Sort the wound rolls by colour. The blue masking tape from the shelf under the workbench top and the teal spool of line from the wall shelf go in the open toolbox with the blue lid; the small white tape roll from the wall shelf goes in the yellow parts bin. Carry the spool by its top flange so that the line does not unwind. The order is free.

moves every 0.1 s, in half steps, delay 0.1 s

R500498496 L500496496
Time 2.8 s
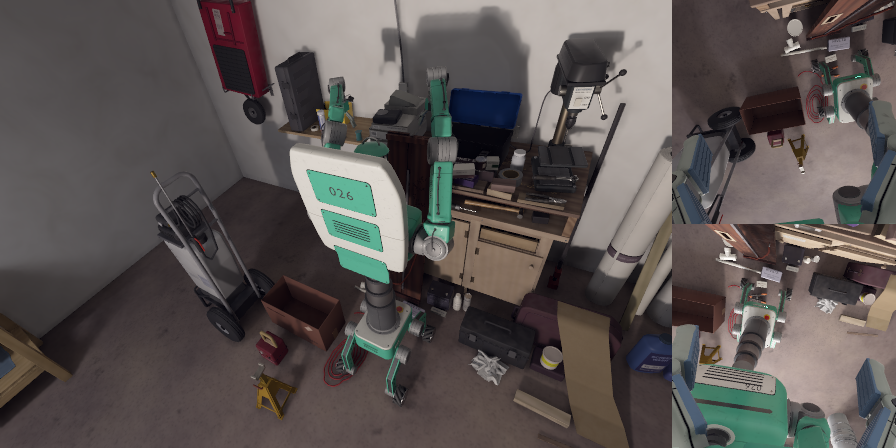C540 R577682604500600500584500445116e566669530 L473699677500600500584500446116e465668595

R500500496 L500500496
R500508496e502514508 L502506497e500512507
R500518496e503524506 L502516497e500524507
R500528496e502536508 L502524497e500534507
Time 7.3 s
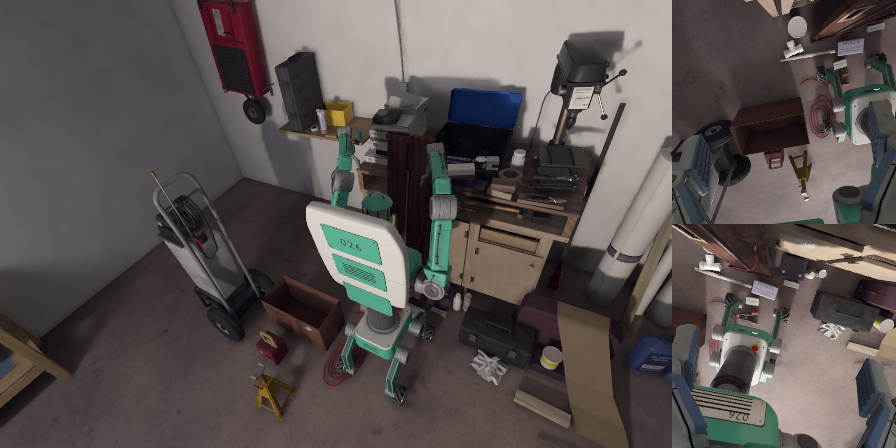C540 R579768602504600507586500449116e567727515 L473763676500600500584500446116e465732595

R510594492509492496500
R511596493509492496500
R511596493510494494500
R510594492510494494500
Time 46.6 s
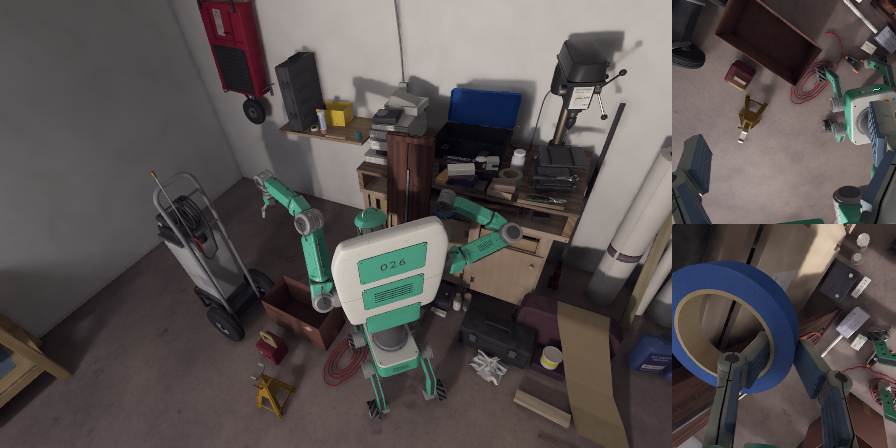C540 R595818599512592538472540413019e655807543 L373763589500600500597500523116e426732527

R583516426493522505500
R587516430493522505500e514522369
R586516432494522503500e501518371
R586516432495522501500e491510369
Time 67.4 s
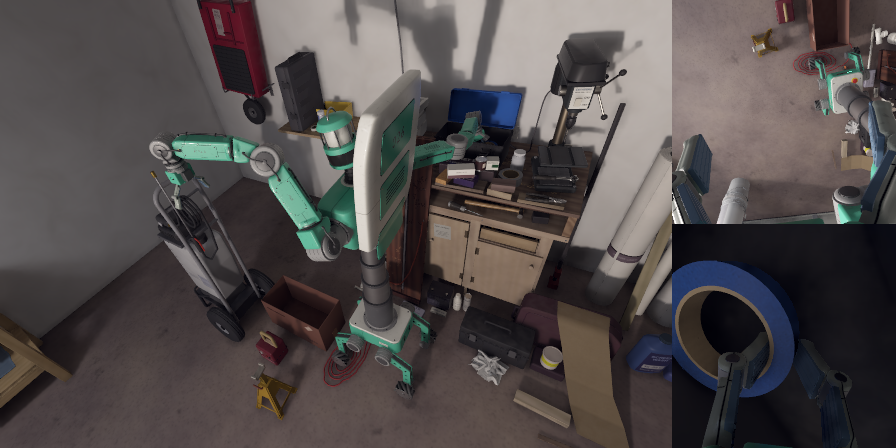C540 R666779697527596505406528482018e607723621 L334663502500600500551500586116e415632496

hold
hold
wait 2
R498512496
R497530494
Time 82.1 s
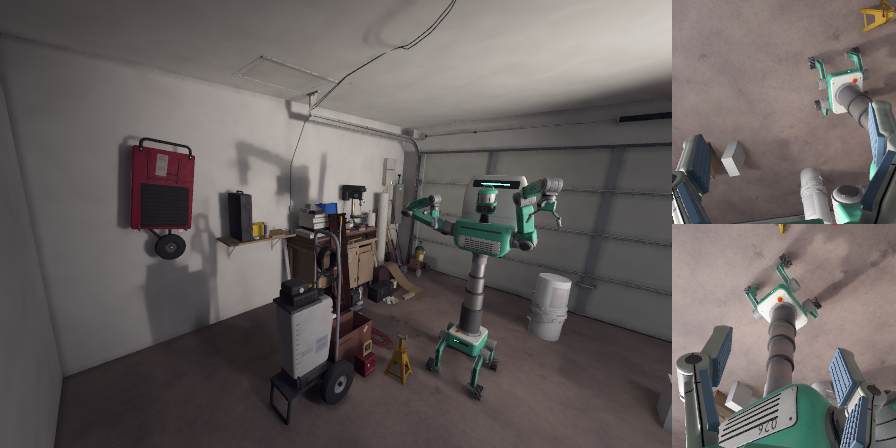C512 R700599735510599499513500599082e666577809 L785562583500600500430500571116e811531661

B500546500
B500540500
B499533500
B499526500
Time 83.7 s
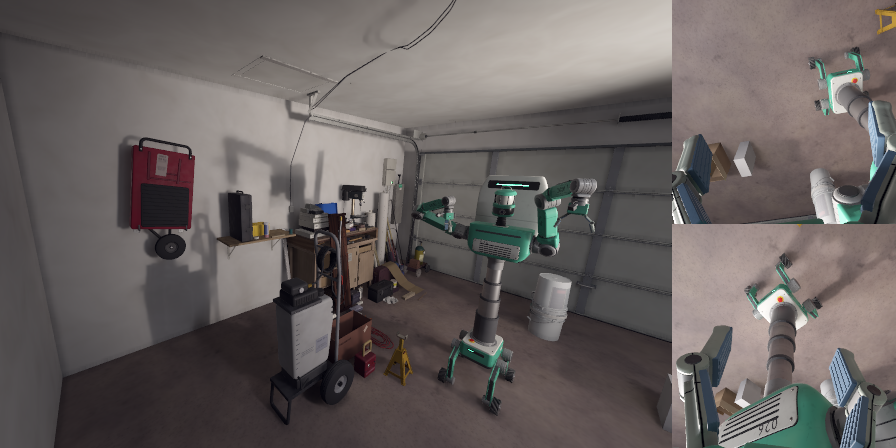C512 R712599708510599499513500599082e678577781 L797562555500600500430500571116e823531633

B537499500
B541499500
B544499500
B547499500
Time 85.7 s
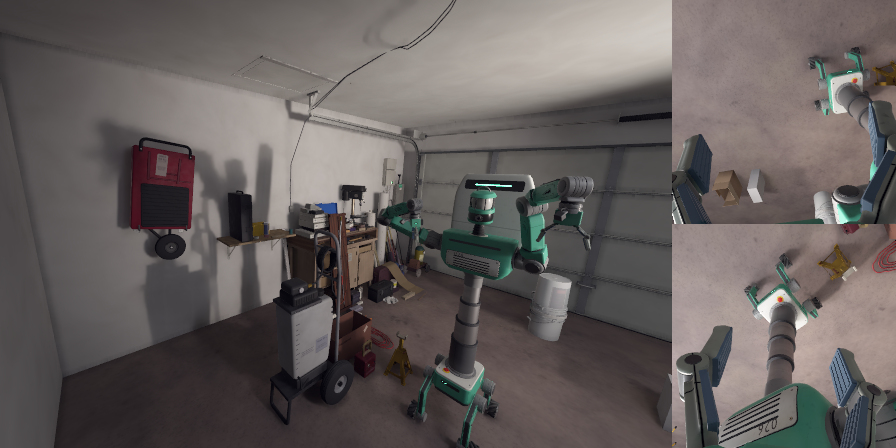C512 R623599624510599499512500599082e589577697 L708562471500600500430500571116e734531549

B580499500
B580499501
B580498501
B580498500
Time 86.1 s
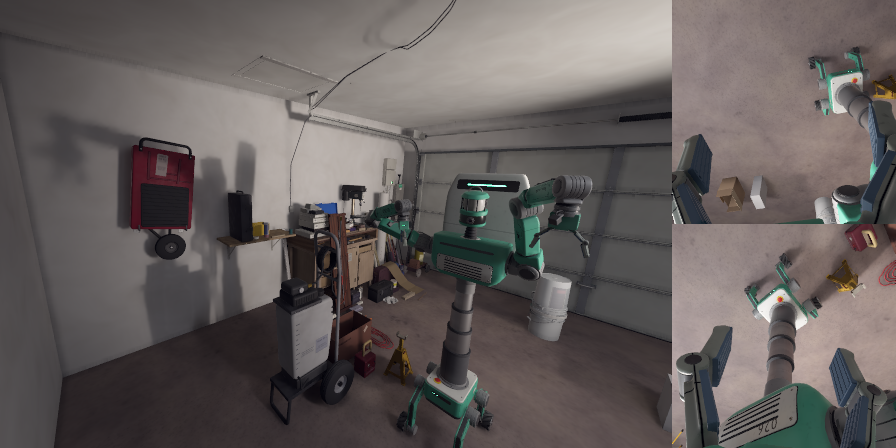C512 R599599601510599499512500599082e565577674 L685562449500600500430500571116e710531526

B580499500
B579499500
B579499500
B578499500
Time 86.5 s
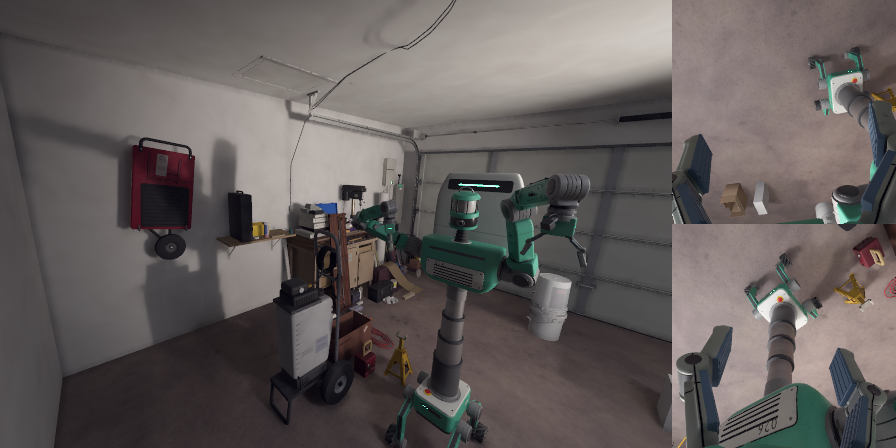C512 R574599578510599499512500599082e541577651 L660562426500600500430500571116e687531504

B577499500
B575499501
B574499501
B572499500
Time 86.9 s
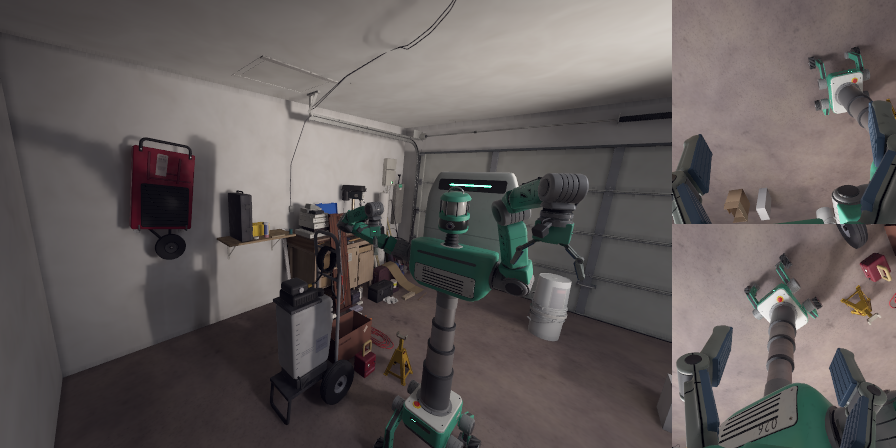C512 R551599556510599499512500599082e517577629 L638562404500600500429500571116e663531482

B570499500
B568499500
B566499500
B564499500
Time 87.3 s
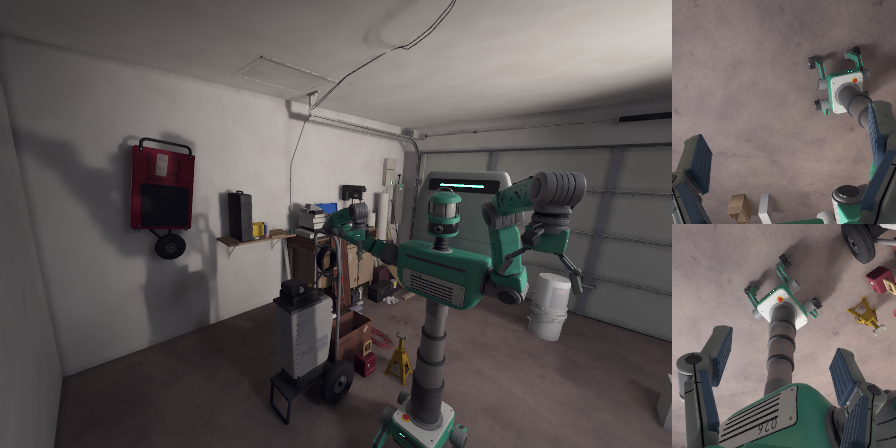C512 R530599536510599499512500599082e496577609 L616562383500600500429500571116e642531461

B561499500
B559499500
B556499501
B553499501
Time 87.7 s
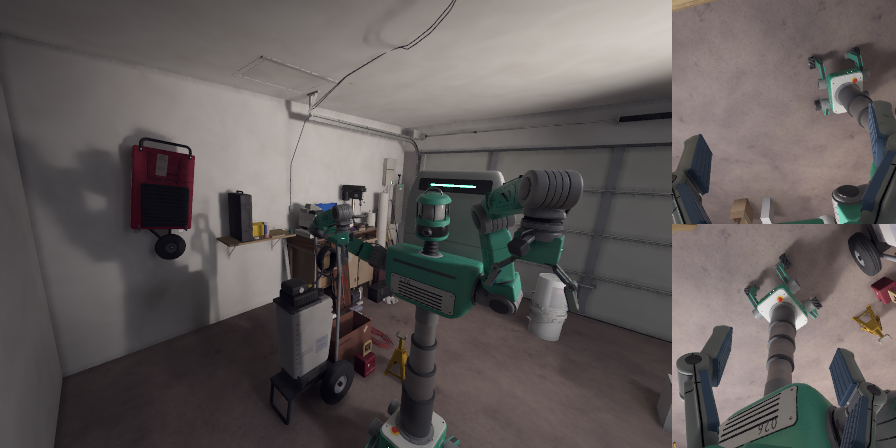C512 R511599518510599499512500599082e477577591 L598562366500600500429500571116e624531444

B549499500
B546499500
B544500500
B540500500
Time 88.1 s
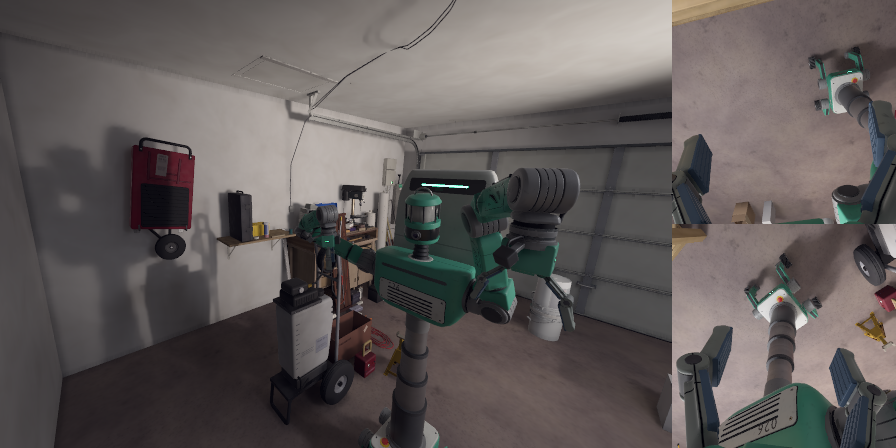C512 R496599503510599499512500599082e462577576 L583562351500600500429500571116e608531429

B536500500
B532499500
B529499500
B526499500
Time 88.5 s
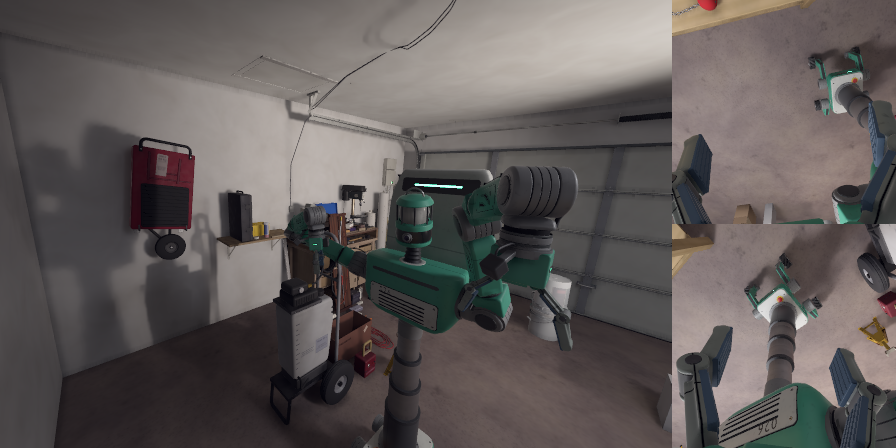C512 R485599492510599499512500599082e451577565 L572562340500600500429500571116e597531418

B522500500
B518500500
B513500500
B509500500
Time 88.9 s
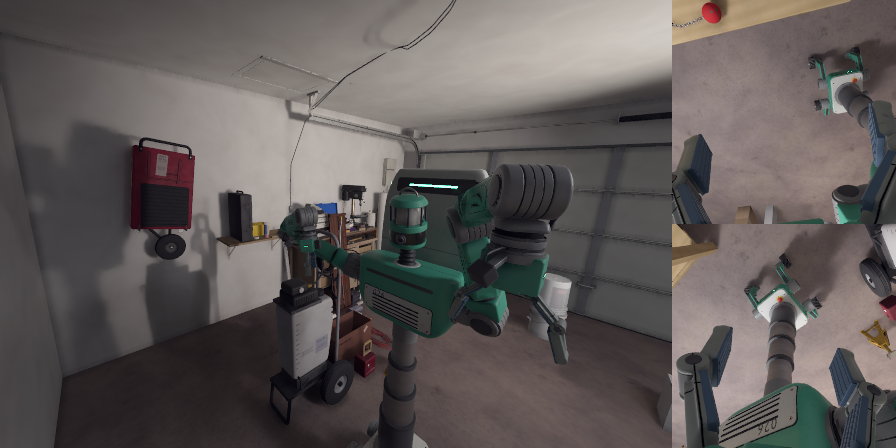C512 R478599486510599499512500599082e444577559 L564562334500600500429500571116e590531412

B506500500
hold
B504500497
B508500491
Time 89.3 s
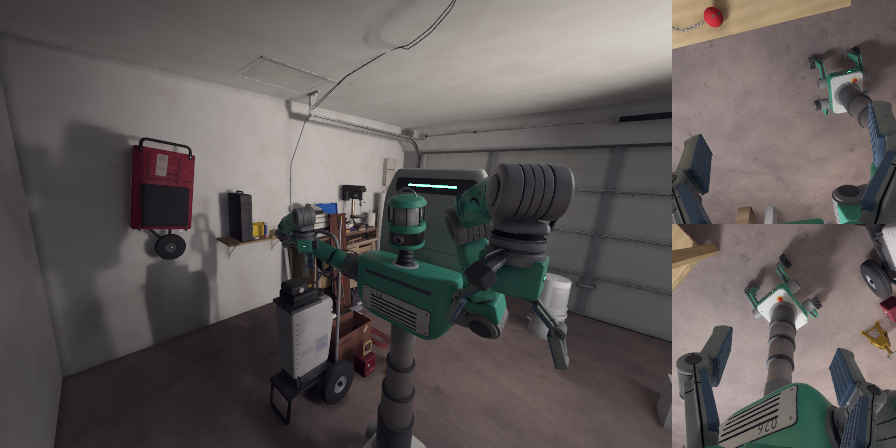C512 R476599484510599499512500599082e442577557 L563562332500600500429500571116e588531410

B514499485
B520498480
B526498474
B531498468
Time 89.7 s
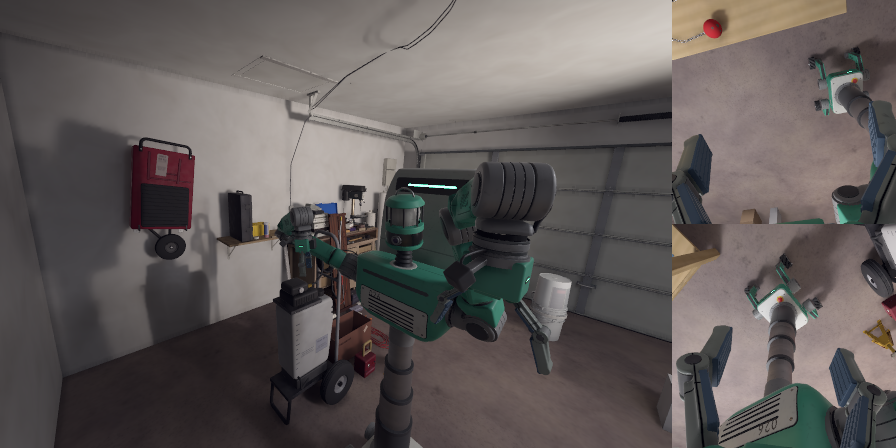C512 R473599485510599499516500599082e441577559 L554562329500600500432500573116e581531406

B536498463
B541497458
B546497453
B551496449
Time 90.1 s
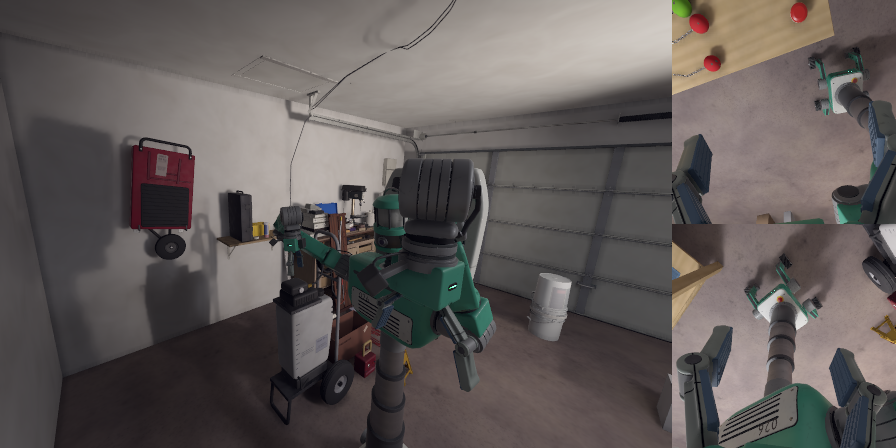C512 R462599486510599497526500597082e438577563 L526562323500600500440500580116e562531397

B555495445
B559494440
B562494436
B565494433
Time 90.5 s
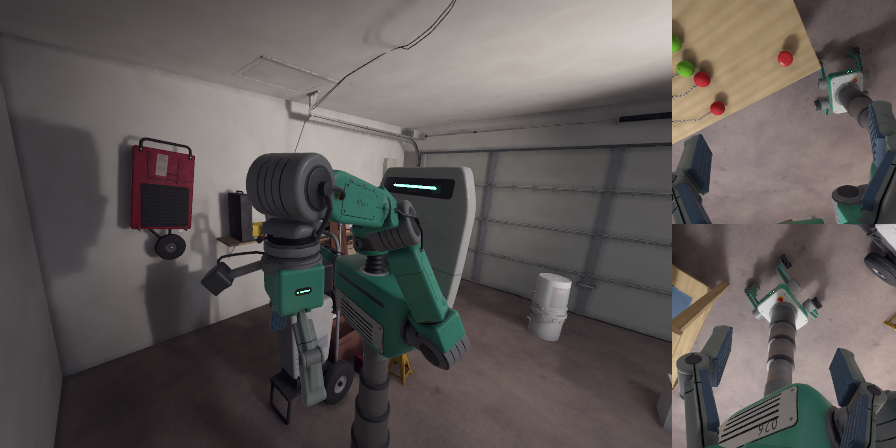C512 R445599490509599496541500591082e434577571 L483562319500600500453500588116e530531387

B568494431
B571493427
B573492425
B575492423
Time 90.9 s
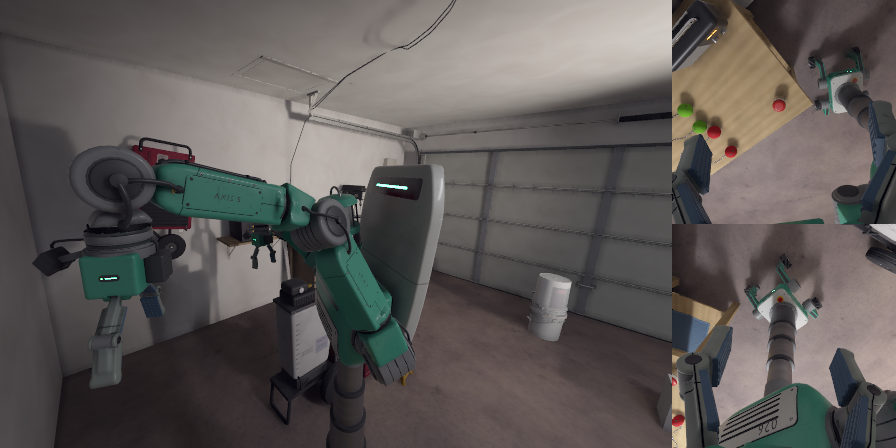C512 R426598500508600494558500581082e431577581 L429562325500600500472500596116e488531381

B576492422
B577492421
B577491421
B578491420
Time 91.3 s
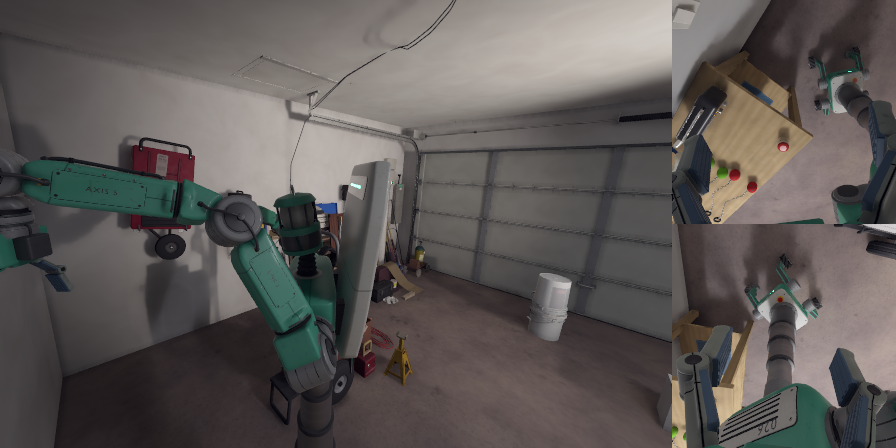C512 R407599515507599493575500566082e430577593 L371562343500600500494500600116e441531386

B578491420
B577492421
B576492422
B574492424
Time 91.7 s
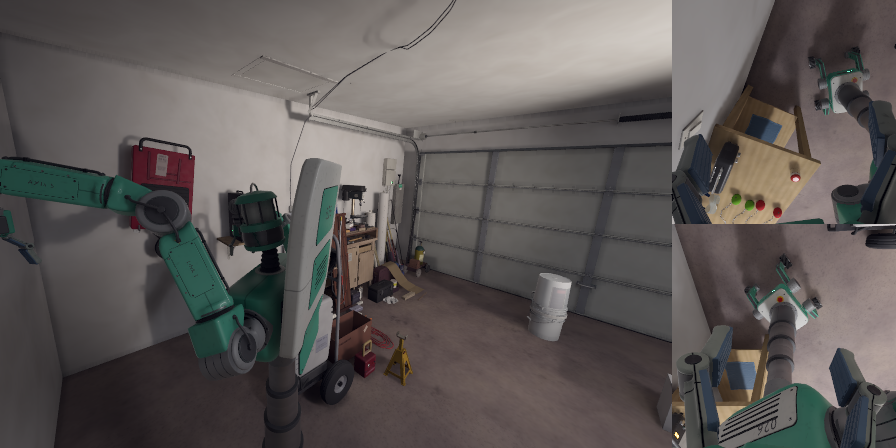C512 R391599535505599491588500547082e432577605 L317562376500600500517500599116e395531401

B573493426
B570493428
B567493431
B564493434
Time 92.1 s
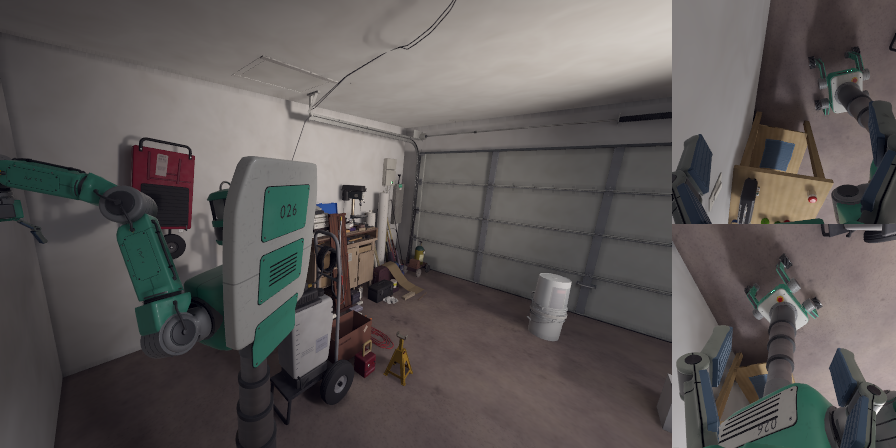C512 R381599556503599490596500527082e436577616 L274562417500600500538500593116e357531424

B561495437
B557495441
B553496446
B549496450
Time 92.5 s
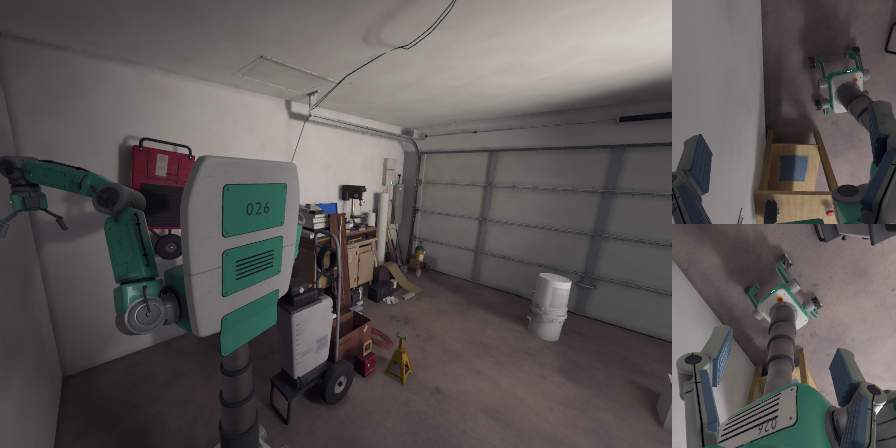C512 R376599575501599490600500509082e441577624 L246562458500600500554500584116e328531450

B545497454
B540497459
B535497465
B529498470
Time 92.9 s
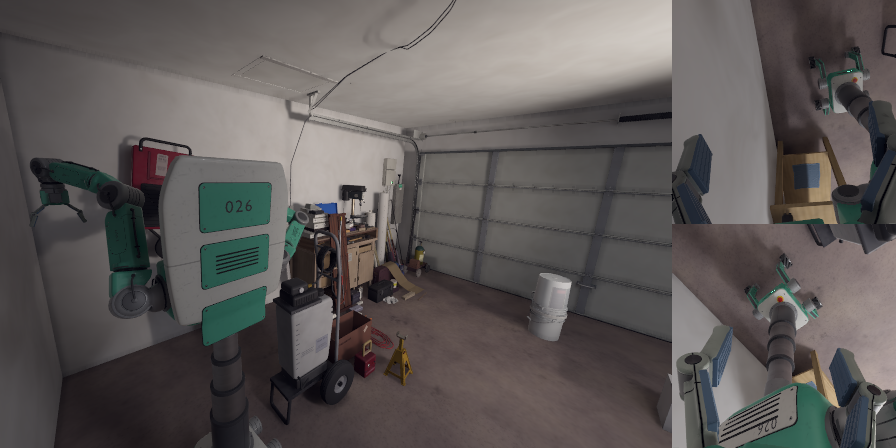C512 R375599590500599490600500496082e446577630 L230562492500600500565500576116e310531472

B524499476
B518499481
B513499487
B507500492
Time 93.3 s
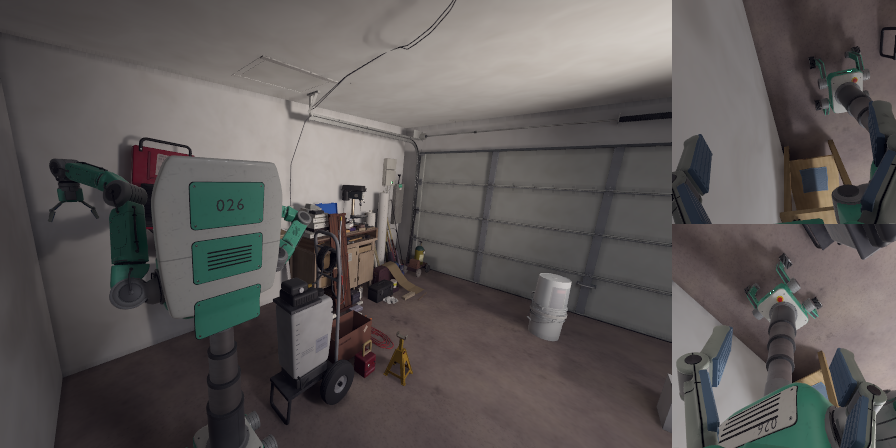C512 R376599598499599490599500488082e449577633 L224562511500600500570500571116e302531485

B504500497
B504499500
B510499501
B516498500
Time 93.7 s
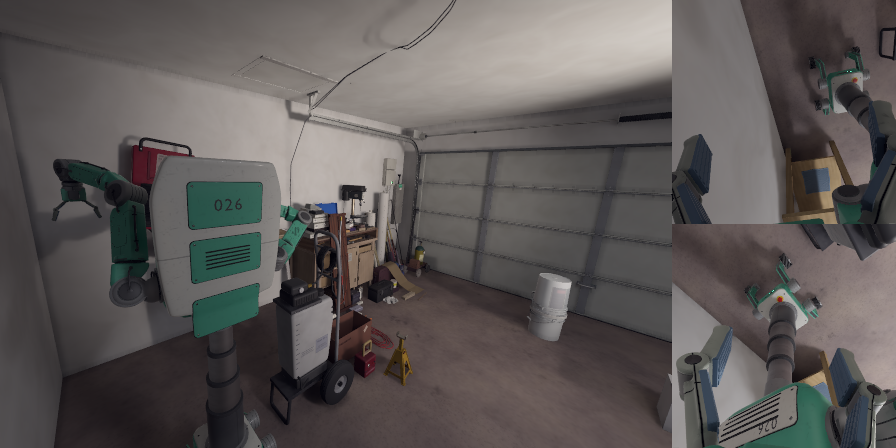C512 R376599599499599490599500487082e449577633 L223562514500600500571500570116e300531488

B523497500
B529496500
B535496500
B540496500
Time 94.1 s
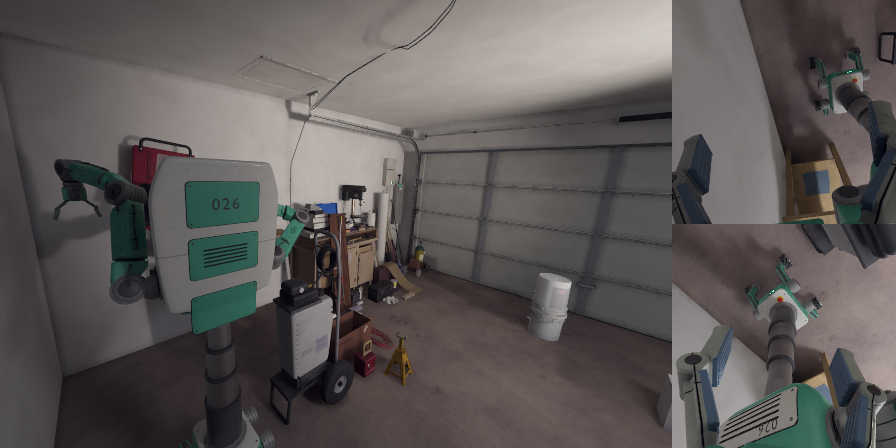C512 R370599607499599490599500487082e443577641 L217562521500600500571500570116e295531496

B544496500
B549495500
B554494500
B559493501
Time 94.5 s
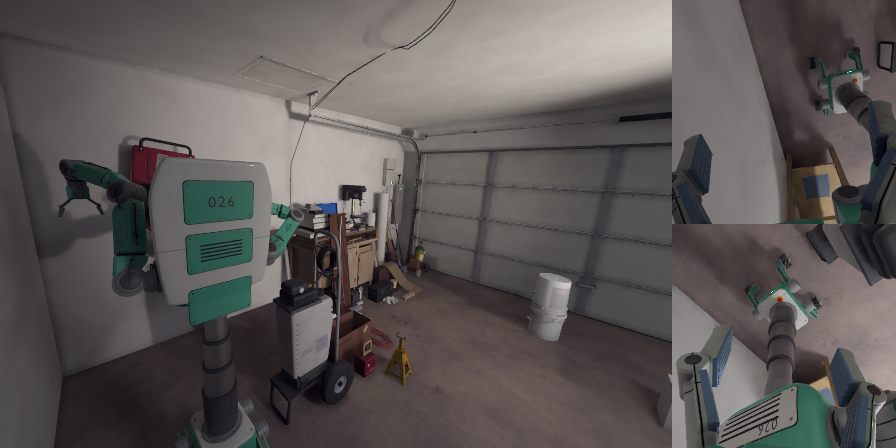C512 R359599621499599490599500487082e432577655 L206562536500600500571500570116e284531510

B562493501
B565493500
B569493500
B571492500
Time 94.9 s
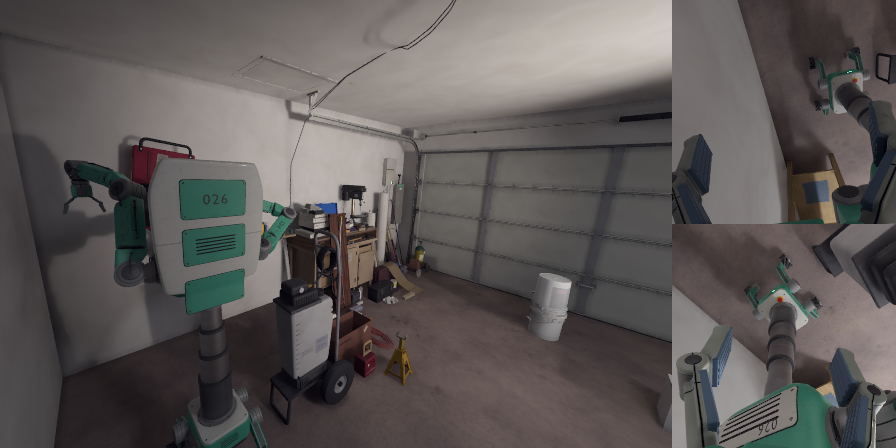C512 R343599641499599490599500487082e416577675 L191562556500600500571500570116e268531530

B573492500
B575491500
B577491500
B577491501
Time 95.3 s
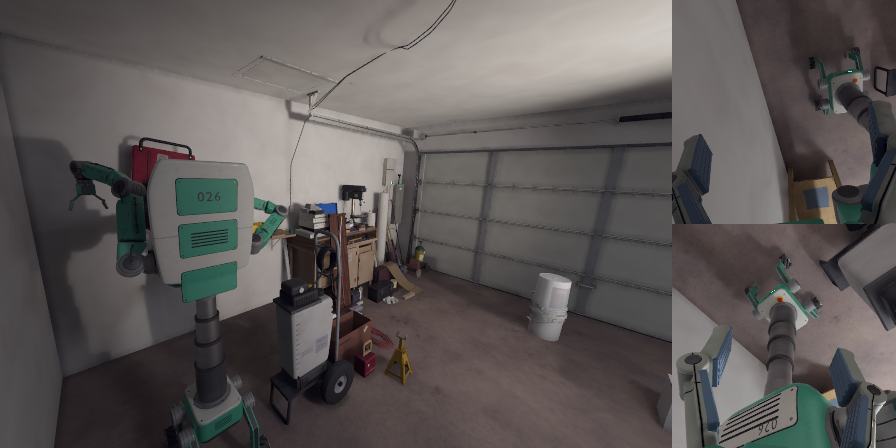C512 R325599665499599490599500487082e398577699 L172562580500600500571500570116e250531554

B577492501
B577492500
B576492500
B575492500
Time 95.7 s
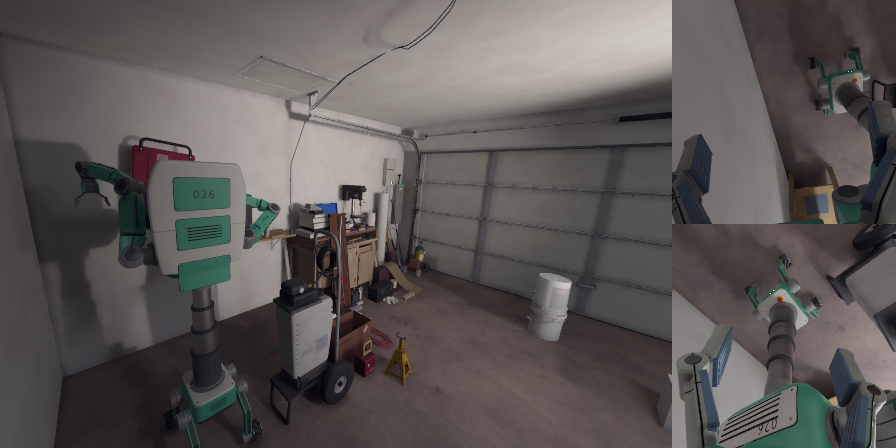C512 R305599691499599490599500487082e378577725 L152562605500600500571500570116e230531579

B574492500
B571492500
B568492500
B566492500
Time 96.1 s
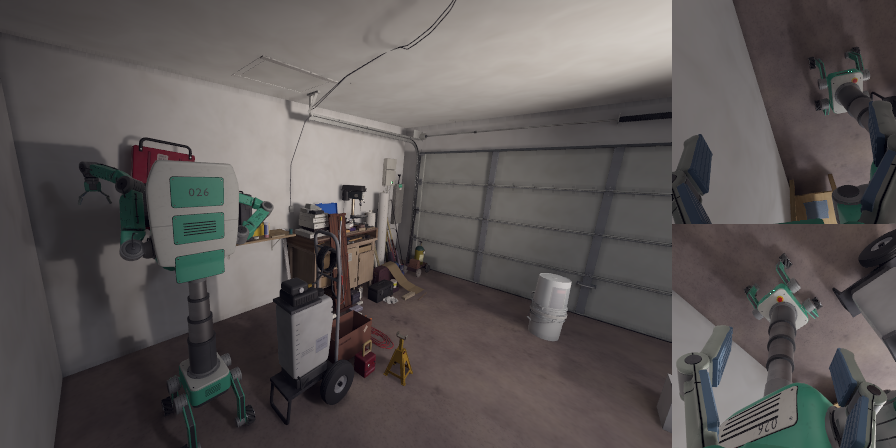C512 R286599715499599490599500487082e359577749 L133562630500600500571500570116e211531603

B563493500
B558494501
B554494501
B549494500
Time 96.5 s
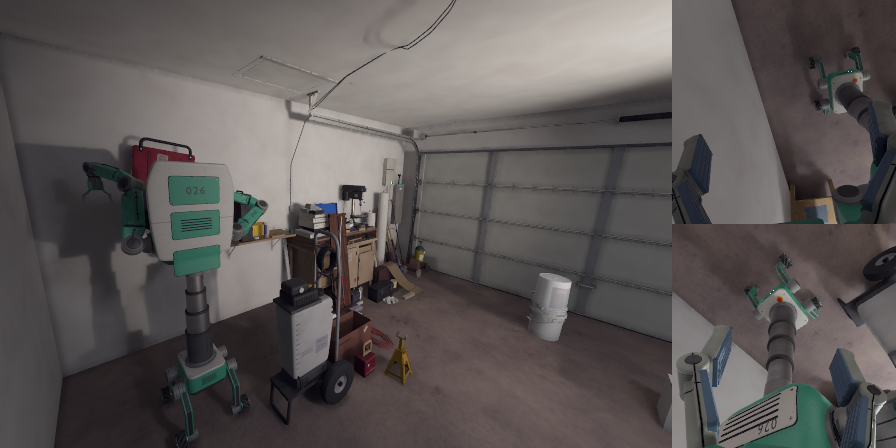C512 R270599736499599490599500487082e343577770 L117562651500600500571500570116e195531624

B545495500
B539496500
B534497500
B528497500
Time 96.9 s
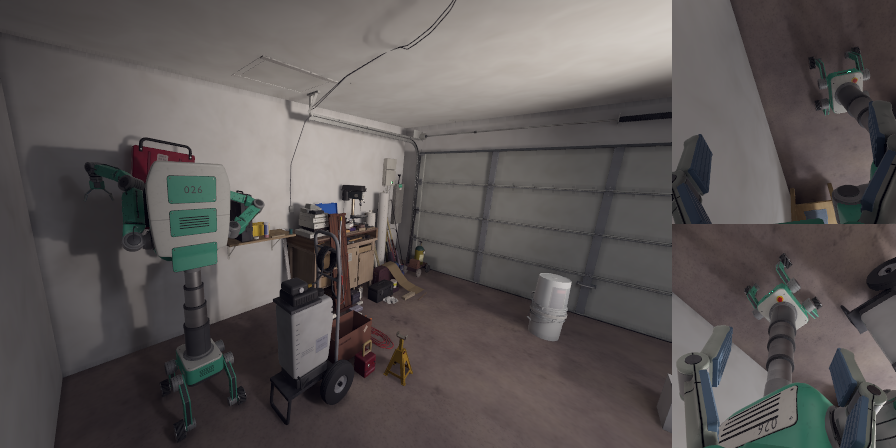C512 R258599751499599490599500488082e331577785 L105562665500600500571500570116e183531639

B523497500
B517498500
B511499500
hold
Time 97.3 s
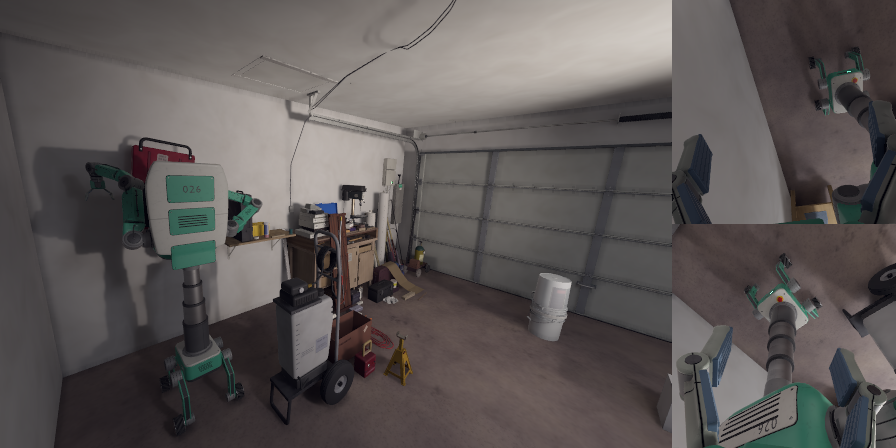C512 R251599759499599490599500488082e325577793 L099562673500600500571500570116e177531647

hold
hold
B500499500
B501494500
